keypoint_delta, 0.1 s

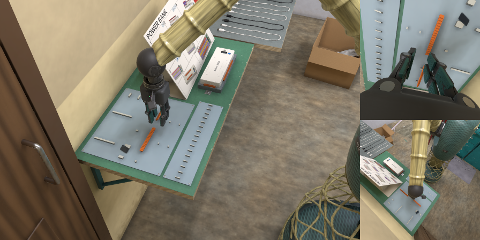R -100 848 788, 1 100 1, -93 1 36, 30. Camera 926, -2 74 67, 100 3 0

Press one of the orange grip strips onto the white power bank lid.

R473507470498501498498500498
